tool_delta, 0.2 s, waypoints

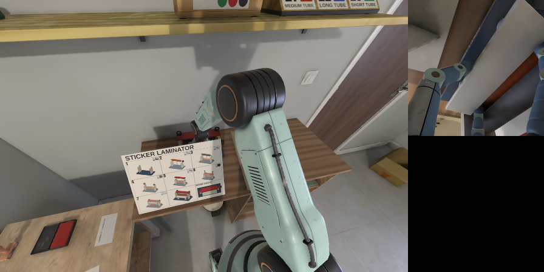R -19 653 489, -2 99 15, -16 -15 97, 111, tips 0 -14 148, 73 50 143, -73 48 144. Base. Camera 715, 0 72 69, 100 0 0

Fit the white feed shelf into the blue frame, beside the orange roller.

R500500499499500500485t500508491i498488503m504487504 B501501500
